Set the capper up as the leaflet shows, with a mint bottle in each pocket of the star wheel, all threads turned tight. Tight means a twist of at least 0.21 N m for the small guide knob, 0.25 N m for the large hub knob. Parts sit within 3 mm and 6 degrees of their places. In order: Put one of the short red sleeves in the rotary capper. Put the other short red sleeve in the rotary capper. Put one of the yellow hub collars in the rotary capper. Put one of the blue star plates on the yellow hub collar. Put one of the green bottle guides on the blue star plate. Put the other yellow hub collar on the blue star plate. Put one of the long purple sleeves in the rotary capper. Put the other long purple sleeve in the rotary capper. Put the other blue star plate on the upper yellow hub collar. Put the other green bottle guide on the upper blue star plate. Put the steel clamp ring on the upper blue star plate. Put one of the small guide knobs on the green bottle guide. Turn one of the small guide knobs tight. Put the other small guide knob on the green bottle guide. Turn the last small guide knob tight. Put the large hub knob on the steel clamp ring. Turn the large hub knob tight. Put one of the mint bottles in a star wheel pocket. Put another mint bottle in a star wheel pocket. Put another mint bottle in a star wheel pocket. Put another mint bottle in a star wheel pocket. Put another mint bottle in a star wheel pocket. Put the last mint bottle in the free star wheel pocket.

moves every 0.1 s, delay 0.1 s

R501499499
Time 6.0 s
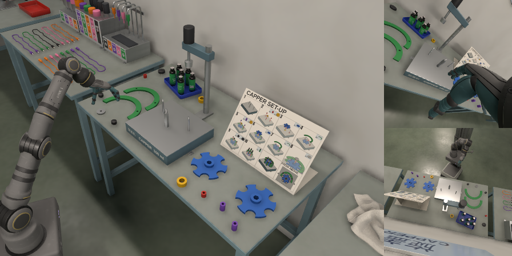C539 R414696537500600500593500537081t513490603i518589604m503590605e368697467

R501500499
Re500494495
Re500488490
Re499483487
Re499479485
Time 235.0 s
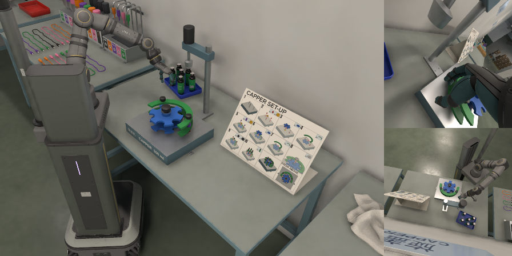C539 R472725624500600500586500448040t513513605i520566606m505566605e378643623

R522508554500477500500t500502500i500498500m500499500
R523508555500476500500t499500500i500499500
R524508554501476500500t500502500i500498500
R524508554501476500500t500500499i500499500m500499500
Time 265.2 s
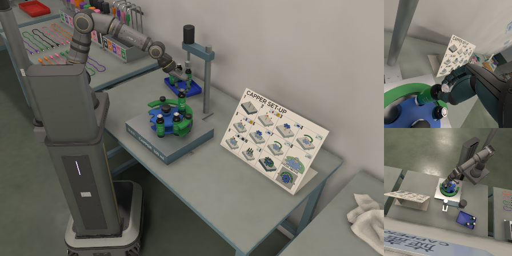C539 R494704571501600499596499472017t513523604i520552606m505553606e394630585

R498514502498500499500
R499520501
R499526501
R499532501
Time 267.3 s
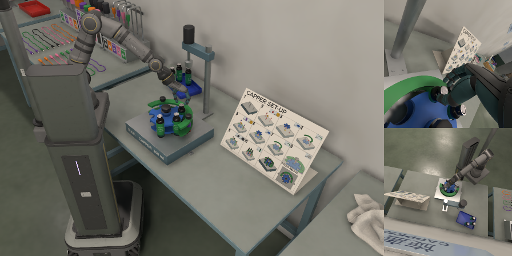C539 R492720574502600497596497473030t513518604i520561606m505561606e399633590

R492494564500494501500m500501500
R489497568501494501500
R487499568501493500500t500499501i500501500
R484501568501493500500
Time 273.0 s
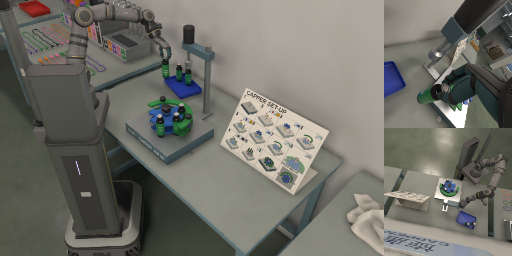C539 R469698637500600501573500432017t513523604i520552605m505553605e381637614

R491492447499524500500e499489482
R490494445499524500500
R490497442500524500500
R489500438500523500500
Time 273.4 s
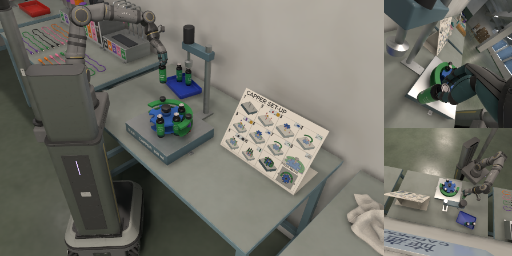C539 R467696622500600500555500417017t513523604i520552605m505553605e380633608

R488502435500523500500
R488503433499522501500
R488504432499521501500
R488506431499520501500
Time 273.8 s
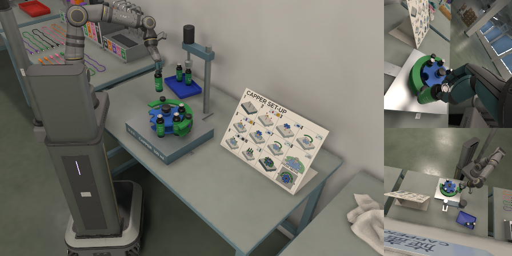C539 R463696599500600501528501404017t513523604i520552605m505553605e380630600

R488508432499519500500
R489510433500519500500
R491513441500518500500t500513497
R493515452499517500500
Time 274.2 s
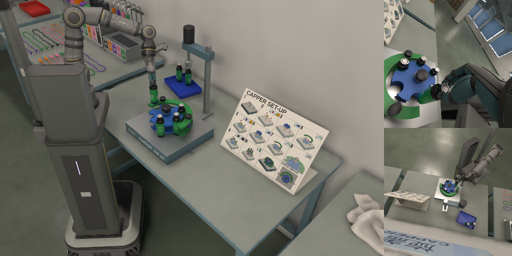C539 R460698576500600500506500400017t513523604i520552605m505553605e381628593

R495515468499513500500
hold
R499504494
hold
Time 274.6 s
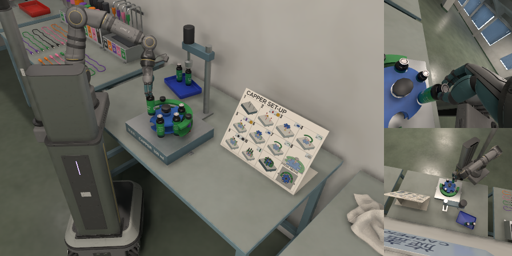C539 R458703563500600500490500400017t513523605i520552605m505552605e384629595

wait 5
R500499502
hold
hold
hold
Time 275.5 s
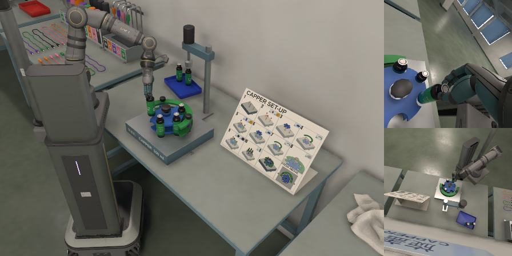C539 R458703562500600500490500401017t513523605i520552605m505552605e384629596

R498503501500501501500
R496507500
R496511500
R497514501500500501500
R499519501
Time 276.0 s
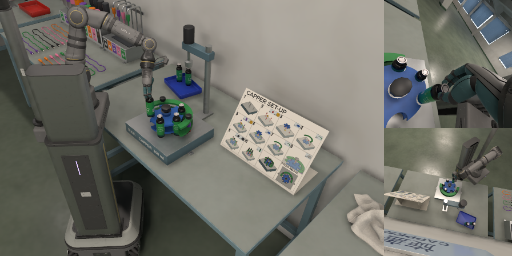C539 R457705562499600500489500401017t513523605i520552605m505552605e385629596

R500526501
R500532501
R500535502
R500534502t500514496i500494498m500494498
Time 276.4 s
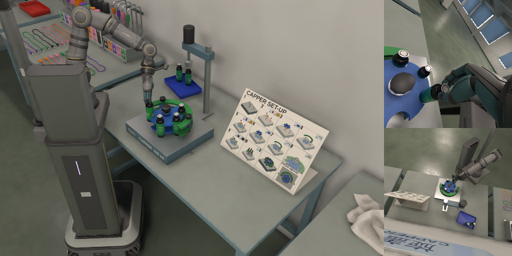C539 R457713562498600500489500401017t513523605i520552605m505552605e388631601

R500530502t500511497i500495499m500496499
R500521501t500504499i500498499m500498499
R500511501t500499500i499501500m500500499
R500504501t500498500i499501500m500501500
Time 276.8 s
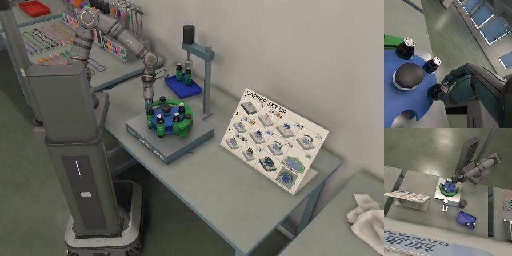C539 R457723563498600500489500401017t512523604i521552606m506553606e393635606

Rt500498500i499502500m500502500
Rt501498500i500503500m500502500
Rt501496500i500507500m500506500
Rt500497500
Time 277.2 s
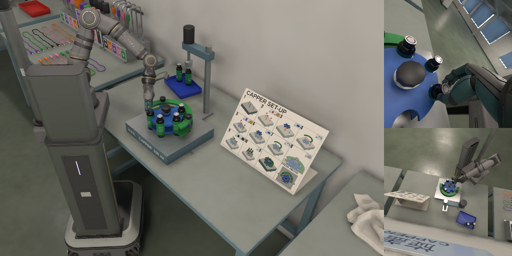C539 R457725563498600500489500401022t512520605i520555605m506555606e393636606

Rt500499500i500504500
R500495501500498500500i500501500
R501487503500495500500t500501500
R503481511500490500500
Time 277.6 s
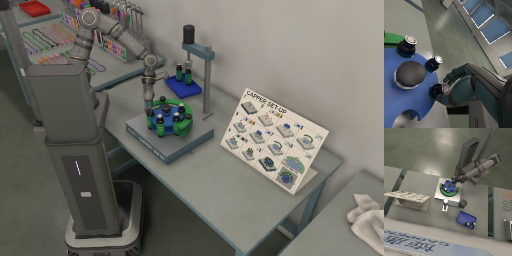C539 R457725563498600500489500401030t513518605i520560606m506560606e393636606

R507480523500484500500
R511485536500479500500
R513490546500477500500
R514495551500476500500t500499500i500501500m500501500
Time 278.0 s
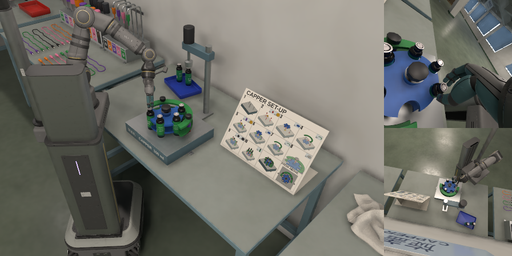C539 R458719568499600500504500400029t513518605i520560606m506560606e388632603

R514497554500476499500
R513499553500476499500
R512500552501476500500
R511501550501476500500
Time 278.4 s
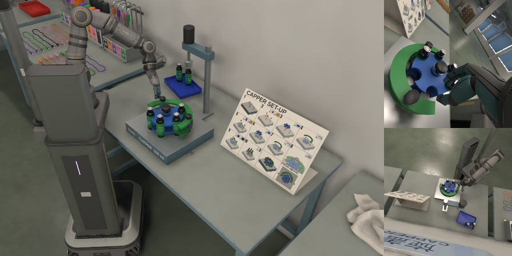C539 R463717585499600499531500405031t513518605i520561606m506561606e384632604

R510502548501475500500
R509503547500475500500
R509503545500476500500
R509503545500476500500t500499500
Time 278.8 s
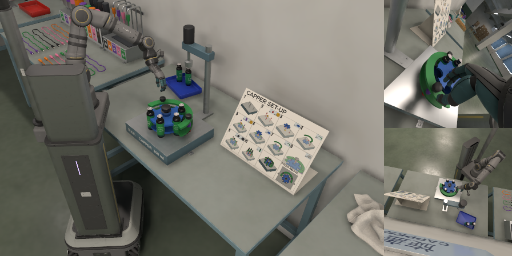C539 R466718601499600500556500417031t513518605i520561606m506561606e383632606

R510504544501476500500
R511504545501476499500
R512505545501476499500
R514505545500476499500i500501500m500501500
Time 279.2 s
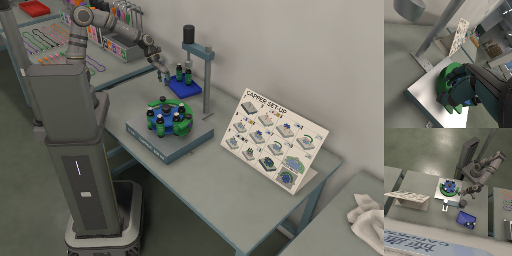C539 R469719616499600499577500436032t513517604i520561606m506561606e383634608

R515505545500476500500
R516505546500476500500
R517506547501475500500
R518507548501475500500
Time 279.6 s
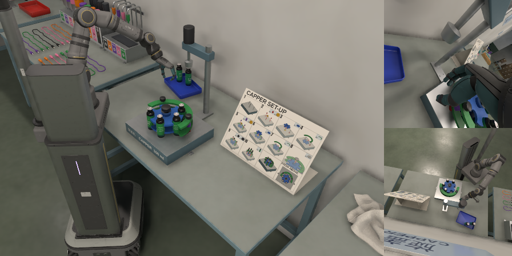C539 R473721631500600499591500459033t513517604i520562606m506562606e385636612

R519507549501476500500
R520507550501476500500
R522507551501476500500
R522508551501476500500t500499500
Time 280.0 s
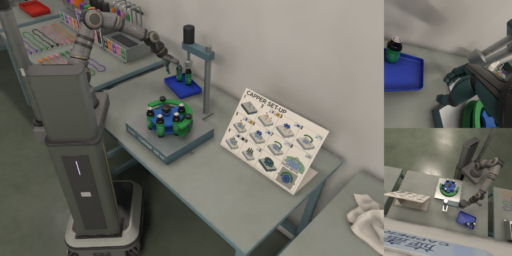C539 R479723647500600499599500485033t513517604i520562606m506562606e391640616

R523508551501476500500
R523509551501476499500
R524509551501475499500
R524509550501475499500i500501500m500501500
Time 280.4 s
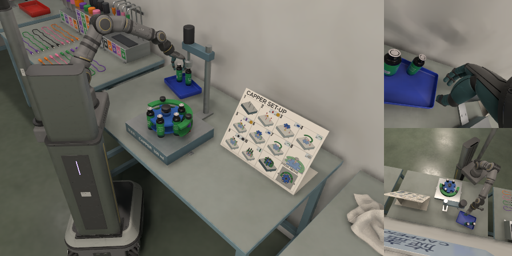C539 R486726664499600499599501513033t513516604i520562606m506562606e401647618

R524510549501475500500
R522510544501476500500
R519511538501476500500
R515509527501481500500
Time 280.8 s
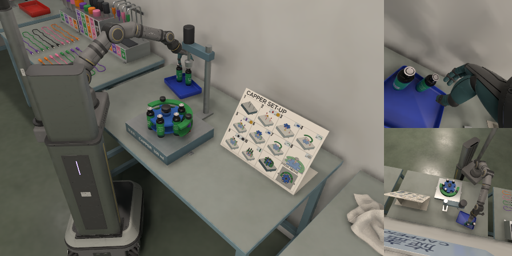C539 R494729680500600499592500540034t513516604i520563606m506563606e413659620

R509506516501488500500
hold
hold
hold
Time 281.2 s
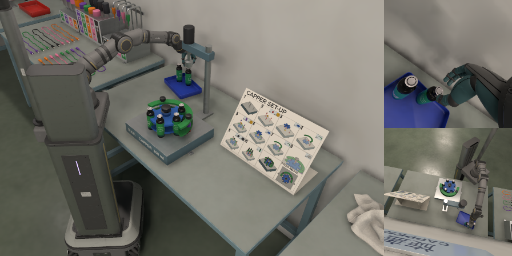C539 R498732687500600500583500555034t513516604i520563606m506563606e420669620

hold
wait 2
R499499499
hold
hold
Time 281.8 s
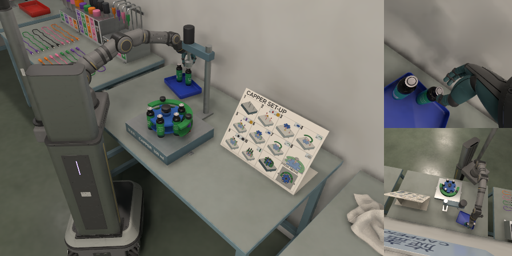C539 R498732687500600500583500555034t513516604i520563606m506563606e420669619

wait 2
R501505500
R501510500500499500500t500501500i500499500m500499500
R501516500t500505499i500497499m500497499
R501517501t500502500i500497500
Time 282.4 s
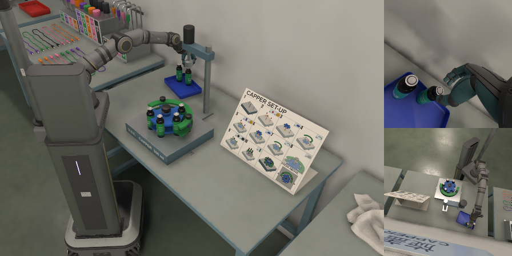C539 R498733687500600500583500555034t513516604i520563606m506563606e420670619

R500514501t500504500i500495500m500494500
R500510500t500503500i500496500
Rt500504500i500495500m500495500
Rt500504500i500495500m500494500
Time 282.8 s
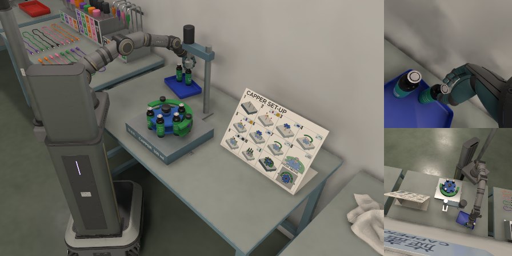C539 R498738687500600500583500556025t513520604i520558605m506557605e421672620

Ri500495500m500495500
Rt500499500i500495500m500500499
Rt500502500i500499500m500498499
Rt501509498i499498499m500496498
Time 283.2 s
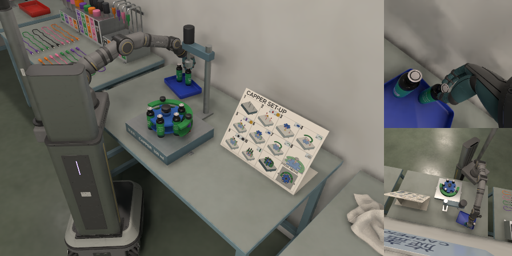C539 R498738687500600500583500556020t513521605i520553606m506554606e421672620

Rt501512497i499497498m499495498
Rt501510497
R500495501i500495499m500494499
R500485501t500509498
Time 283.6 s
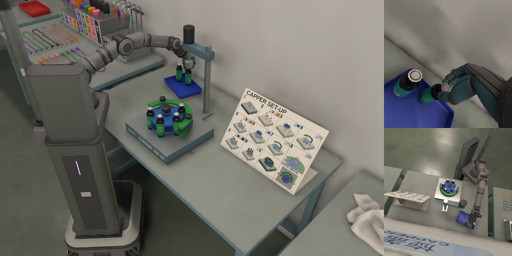C539 R498739687500600500583500556018t513523604i520554605m505554605e421672620

R498476499500499500500
R496469494500497500500
R491468483500494500500
R485467468500491500500t501512497i499495498m499494497
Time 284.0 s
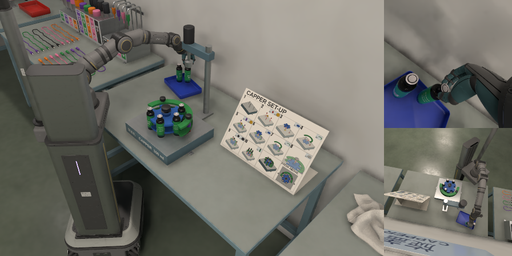C539 R497732686500600500582500557018t513523604i521553605m506553606e420669619

R478468454500489500500t501513496i499494498m499493497
R472469445500488500500t501514496
R470470440500489500500
R470471439499489500500
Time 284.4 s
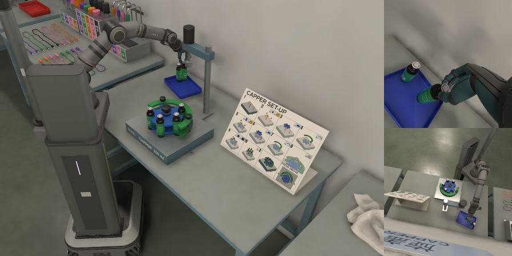C539 R491721671500600501575500567017t513523604i521553605m505553605e416651607

R472471438499490500500
R473471438499491501500
R475471437499492501500e468473454
R478471436500493501500
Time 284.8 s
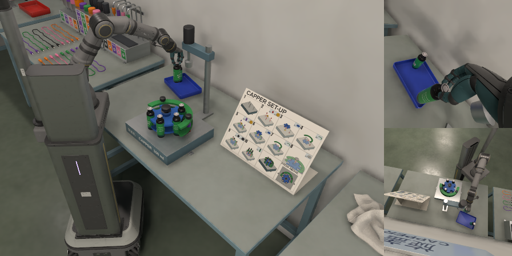C539 R482712651501600500567499574017t513523604i521553605m505553605e408637590

R482471435500493501500
R485472434500494501500
R490474433
R494477431500497501500
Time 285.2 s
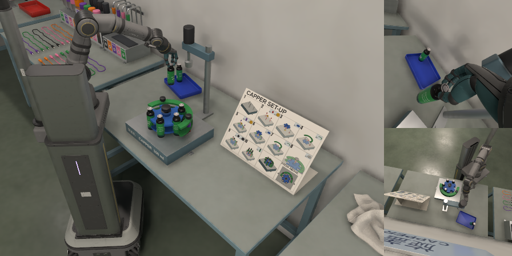C539 R476703629500600500561500579017t513523604i521553605m505553605e396630579

R500482430
R505487429500500500500
R509495429
R512502430
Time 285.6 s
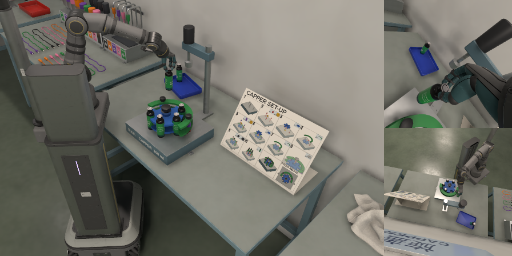C539 R477697606500600500560500580017t513523604i521553605m505553605e389628576

R512511439
R510518453499499500500
R506518470499498500500
R503512486
